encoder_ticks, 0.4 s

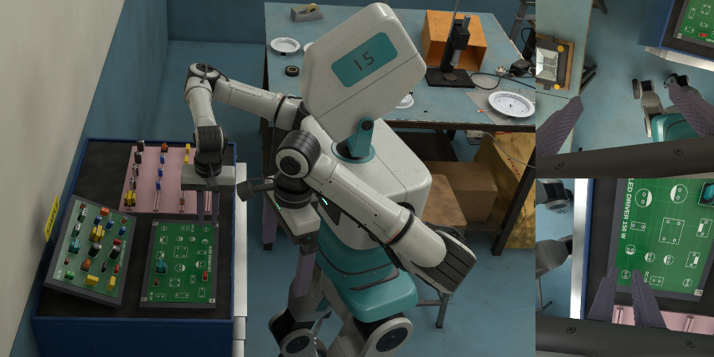R joints 101 43 -86 120 -78 95 10, 369 -150 56, 1 1 -100, 93 -37 1, 21. L joints 151 44 -110 88 -47 115 -134, 364 259 321, 0 0 -100, 0 -100 0, 128. Torso joints 375. Base. Camera 763 949 1202, -34 -68 -65, -91 40 7
3195,2541,1066,3417,1160,3128,2160,21,3770,2543,793,3047,1518,3357,527,128,375,0,0,2048

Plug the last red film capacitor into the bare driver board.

3202,2811,1082,3540,1179,3169,2018,21,3771,2542,793,3045,1518,3358,527,128,375,0,0,2048
